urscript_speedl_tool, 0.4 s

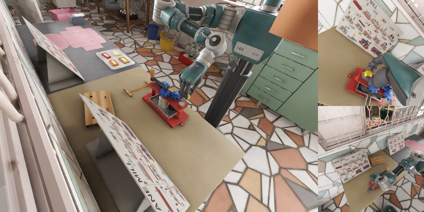R 170 415 496, 0 100 0, -79 0 -62, 15, tips 15 29 124, 24 59 125, 7 60 125, -10 42 57, -22 42 51. Base. Camera 592, 8 71 70, 99 -11 0

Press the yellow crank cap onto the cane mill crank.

speedl(in_tool([-0.220, 0.050, -0.031, 0.00, -0.01, 0.00]), a=5)
rq_move(253)
set_thumb([0.000, 0.000, 0.000])
set_index([0.000, 0.000, 0.000])
set_middle([0.000, 0.000, 0.000])
set_ring([0.000, 0.000, 0.000])
set_little([0.000, 0.000, 0.000])
set_base([0.000, 0.000, 0.000])
